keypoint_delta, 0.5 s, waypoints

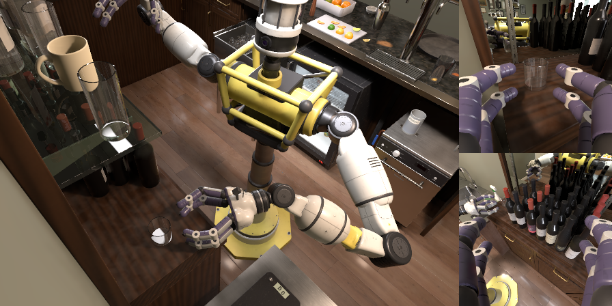R -375 624 1242, -17 50 -85, -98 2 20, 202, tips 29 -117 235, 29 116 235, -29 116 235, -29 -116 235. L -110 989 566, -95 10 -28, -28 0 96, 82, tips 30 54 235, 29 -54 235, -29 -54 234, -29 54 235. Camera 1059, 2 75 67, 100 -3 0

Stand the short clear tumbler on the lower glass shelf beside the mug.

R500500500500501500500500501 L499508502497503500503503492t500502500i500498500m500498500r500502500
